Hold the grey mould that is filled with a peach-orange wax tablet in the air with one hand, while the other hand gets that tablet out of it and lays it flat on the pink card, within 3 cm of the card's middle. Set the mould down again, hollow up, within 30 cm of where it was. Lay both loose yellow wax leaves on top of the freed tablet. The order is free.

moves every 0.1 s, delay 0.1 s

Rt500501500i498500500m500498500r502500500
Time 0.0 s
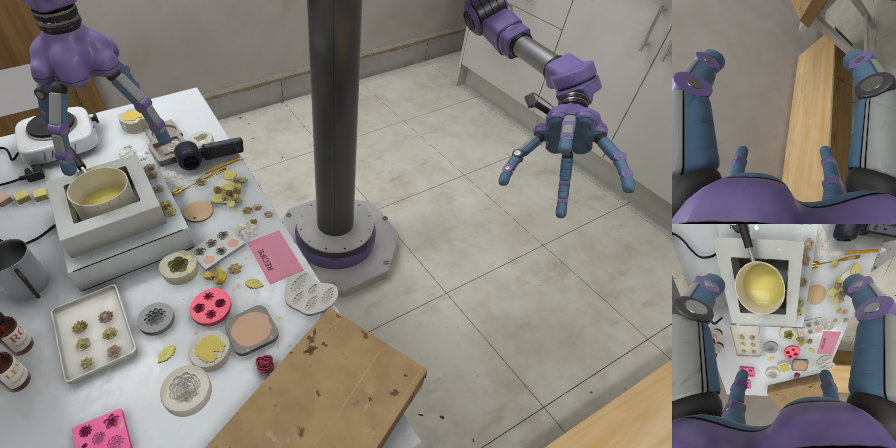C547 R398620421500600500598500479195t500391679i609500679m500609679r391500679 L612653422470529409411526538195t500610679i610500679m500390679r390500679

Rt500503501i493500502m500493502r507500502
Rt500521506i486500504m500486504r514500504
Rt500521506i486500504m500486504r514500504
Rt500521505i486500503m500486503r514500503
Rt500524503i486500503m500486503r514500503
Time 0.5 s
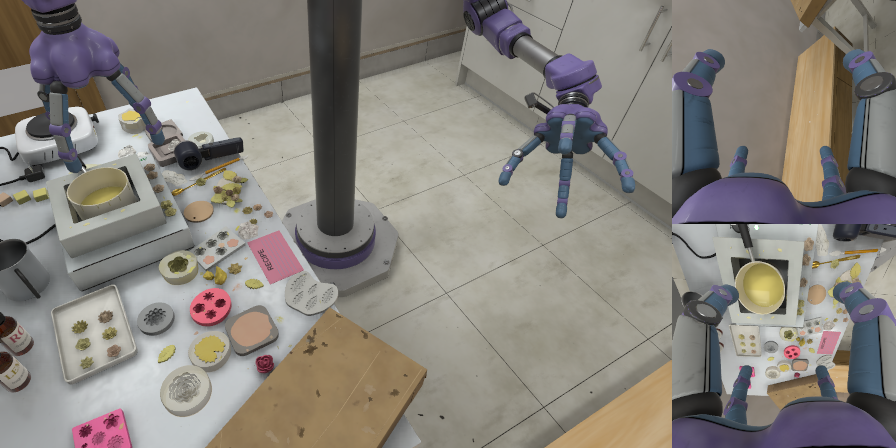C547 R398620421500600500598500479162t500412685i594500683m500594683r406500683 L612653422470529409411526538195t500610679i610500679m500390679r390500679

Rt500526501i486500502m500486502r514500502
Rt500528499i486500502m500486502r514500502
Rt500527496i486500501m500486501r514500501
Rt500527494i486500501m500486501r514500501
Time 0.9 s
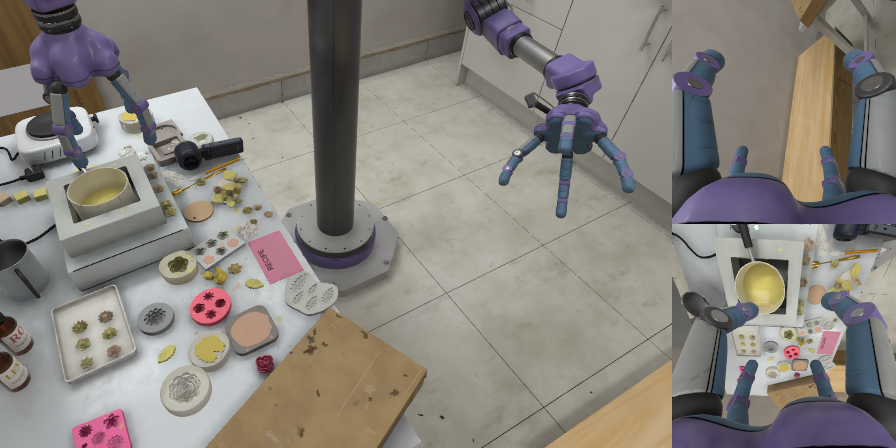C547 R398620421500600500598500479111t500446685i577500686m500577686r423500686 L612653422470529409411526538195t500610679i610500679m500390679r390500679

Rt500526492i488500500m500486500r512500500
Rt500524490i491500499m500488499r509500499
Rt500520492i494500499m500491499r506500499
Rt500516494i495500499m500493499r505500499
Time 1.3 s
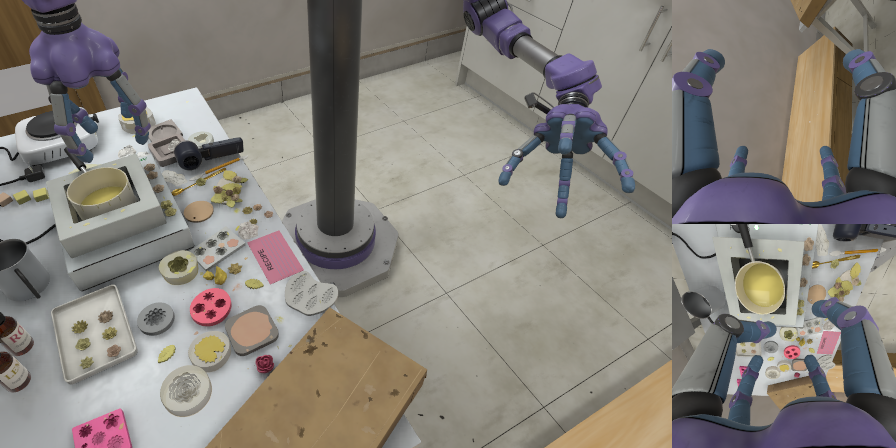C547 R398620421500600500598500479065t500478674i565500685m500562685r435500685 L612653422470529409411526538195t500610679i610500679m500390679r390500679

R499500499t500514495i495500499m500494499r505500499 Lt500493500i493500500m500507500r507500500
R494500496498503500500t500514494i495500498m500495498r505500498 L497498499500501501500t500488500i488500500m500512500r512500500
R487500493497506501500t500514493i496500498m500496498r504500498 L495495498500502501500t500489500i488500500m500512500r512500500
R481501490495508501500t500514492i496500498m500496498r504500498 L493493497499503502500t500492500i489500500m500511500r511500500
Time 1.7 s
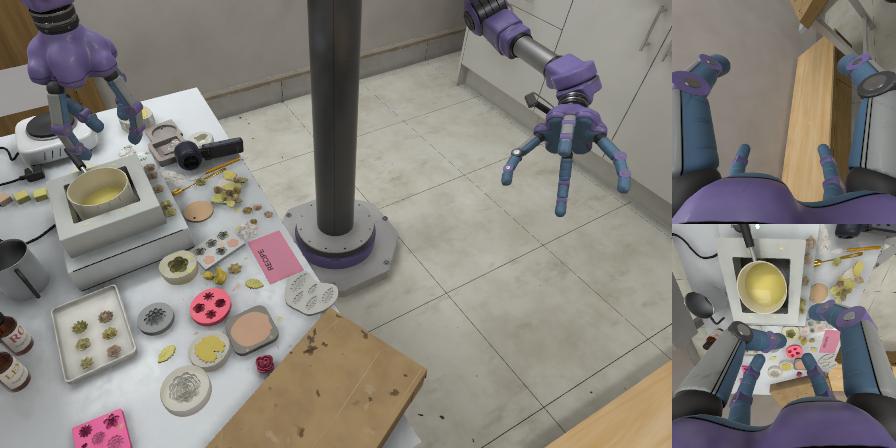C547 R395620419500600498597500475040t500496667i559500683m500555683r441500683 L611652422468529410412526539178t500599679i599500679m500401679r401500679

R478502487494510501500t500513492i496500498m500496498r504500498 L492493496499504502500t500494500i489500500m500511500r511500500
R475504485493513500500t500515486i495500498m500496498r505500498 L490492496499504503500t500495500i489500500m500511500r511500500
R472505484493515501500t500515486i495500498m500496498r505500498 L489491496500504503500t500494500i489500500m500511500r511500500
R472508484493516501500t500515486i496500498m500496498r504500498 L488490496500505503500t500493500i489500500m500511500r511500500
